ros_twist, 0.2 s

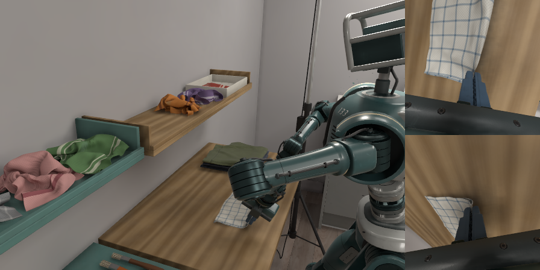R 372 -150 831, 40 26 -88, -91 0 -41, 2. L 368 91 832, 39 -27 -88, -91 1 -41, 2. Base. Camera 116 1093 1509, 38 -86 -33, -91 -40 1

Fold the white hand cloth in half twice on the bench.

right_twist: {linear: {x: -0.039, y: 0.000, z: -0.032}, angular: {x: -0.01, y: -0.02, z: -0.01}}
right_gripper: {position: 0.000}
left_twist: {linear: {x: -0.038, y: 0.003, z: -0.031}, angular: {x: 0.00, y: -0.04, z: 0.01}}
left_gripper: {position: 0.000}
cmd_vel: {linear: {x: 0.000, y: 0.000}, angular: {z: 0.00}}
